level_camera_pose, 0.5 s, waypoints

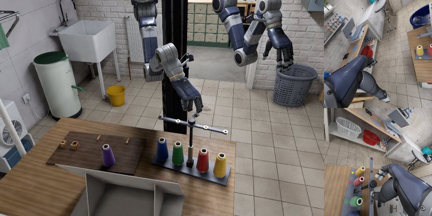R 91 573 803, 0 100 0, 67 0 -74, 42, tips 16 18 125, 24 75 125, 6 75 125, -10 40 66, -21 39 60. L 448 461 972, 0 100 0, -26 0 97, 96, tips 15 12 123, 21 -106 124, 4 -106 125, -13 -107 122, -28 -104 102. Base. Camera 1756, -2 57 82, 100 4 0
R523643451500600500567500426042t500500500i500500500m500500500r500500500l500500500 L612615493500600500474500597096t500500500i500500500m500500500r500500500l500500500 B500500500

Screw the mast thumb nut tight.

R514639474500600500567500426042t501499500
